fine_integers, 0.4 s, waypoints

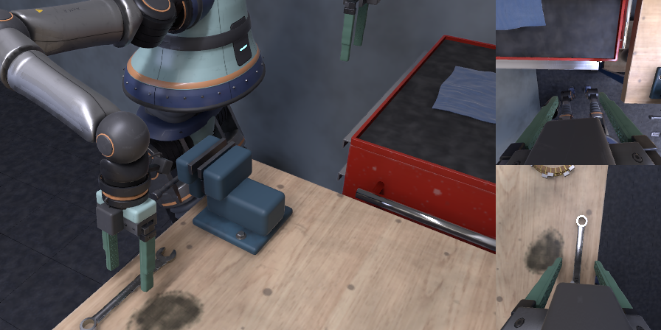R 272 -612 38, -1 -17 -99, -99 11 -1, 63. L 411 -13 206, 0 0 -100, 0 -100 0, 80. Camera 656 -945 597, -38 71 -60, 88 47 0
27212,-61240,3829,20107,-22453,1809,6308,41084,-1305,20564,31412,30,-3,8000

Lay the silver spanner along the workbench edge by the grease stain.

27379,-60700,11229,20128,-22465,1880,7958,41067,-1303,20570,31412,20,0,8000
